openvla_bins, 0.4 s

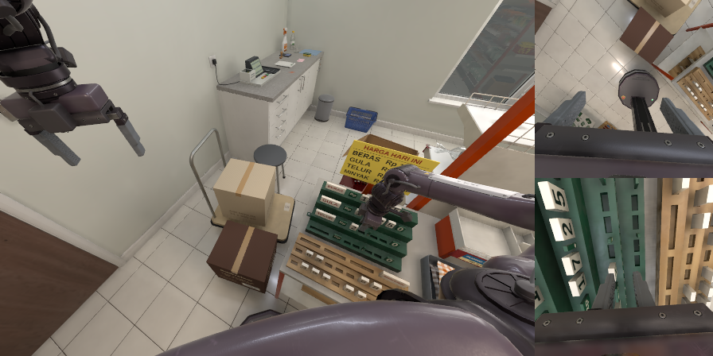R 389 191 726, 2 67 74, -45 67 -59, 26. L -321 -49 355, 0 67 74, 97 -18 16, 110. Base. Head -14 48. Camera 828, 0 -67 -74

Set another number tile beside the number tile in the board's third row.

137 186 82 128 127 129 60 128 128 127 128 128 128 255 128 128 128 128 128
